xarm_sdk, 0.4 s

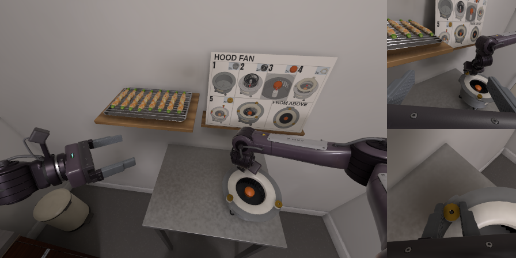R 531 -261 160, 39 -42 -82, -73 -69 1, 23. L 393 195 446, 57 -79 -22, -79 -60 14, 110. Base. Head 0 44. Camera 138 1 775, 72 0 -70, 0 -100 0
right.set_servo_cartesian([531.3, -260.7, 160.0, 179.6, -35.2, -46.4])
right.set_gripper_position(178)
left.set_servo_cartesian([393.2, 194.7, 446.5, 147.0, -74.7, -20.6])
left.set_gripper_position(850)
base.move(0.0, 0.0, 0.0)
head.move(0.3, 44.0)

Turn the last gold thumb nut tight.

right.set_servo_cartesian([530.4, -259.1, 159.4, 179.5, -35.1, -73.9])
right.set_gripper_position(0)
left.set_servo_cartesian([393.5, 195.5, 446.5, 147.1, -74.8, -20.8])
base.move(0.1, 0.1, 0.0)
